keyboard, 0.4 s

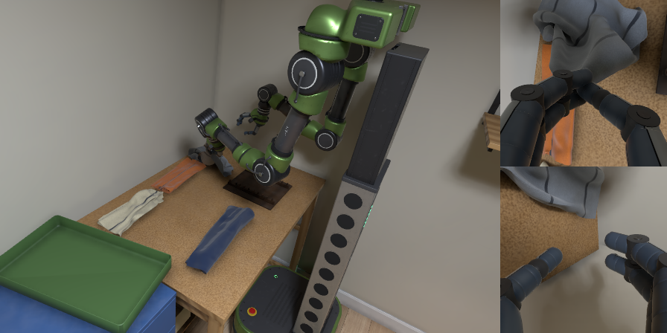R 57 719 1526, -59 73 34, -63 -68 37, 40, tips 0 -29 146, 12 28 146, -12 28 146. L -74 759 1322, -14 76 63, 79 47 -40, 0, tips 0 2 144, 12 0 145, -12 -2 146. Base. Camera 939, 7 52 85, 99 -13 0

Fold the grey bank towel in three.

R> x1 L> a20 w12 B -24 0 0.0
